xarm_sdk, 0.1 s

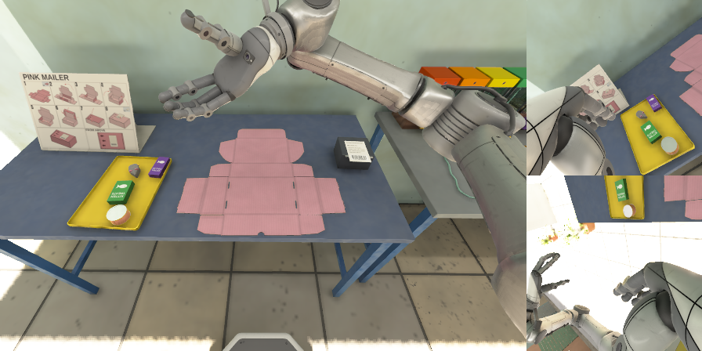R 444 117 508, -69 65 30, 4 45 -89, 104, tips 9 -10 133, 25 112 135, 7 113 135, -11 113 131. L 373 515 422, 0 0 -100, -100 0 0, 104, tips 9 10 133, 25 -112 135, 6 -113 135, -11 -113 131. Base. Head 0 48. Camera 133 3 630, 67 0 -74, 0 -100 0
right.set_servo_cartesian([443.8, 117.4, 507.8, -71.2, -20.0, 40.1])
right.set_gripper_position(850)
right.move_thumb(8.7, -10.1, 133.0)
right.move_index(24.9, 112.3, 134.9)
right.move_middle(6.5, 112.7, 135.3)
right.move_ring(-11.4, 113.2, 131.3)
left.set_servo_cartesian([373.2, 514.5, 422.3, 179.9, -0.1, -90.0])
left.set_gripper_position(850)
left.move_thumb(8.8, 9.9, 133.1)
left.move_index(24.9, -112.5, 134.8)
left.move_middle(6.5, -112.6, 135.3)
left.move_ring(-11.4, -113.3, 131.3)
base.move(0.0, 0.0, 0.0)
head.move(0.0, 47.9)

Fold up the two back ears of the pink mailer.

right.set_servo_cartesian([514.2, 98.2, 548.8, -45.7, -2.2, 28.4])
right.move_thumb(8.8, -9.9, 133.1)
right.move_index(24.9, 112.2, 134.9)
right.move_middle(6.5, 112.7, 135.4)
right.move_ring(-11.4, 113.0, 131.4)
left.set_servo_cartesian([373.5, 514.3, 422.6, 179.9, -0.1, -90.0])
base.move(-0.1, -0.2, 0.0)
head.move(0.2, 47.9)
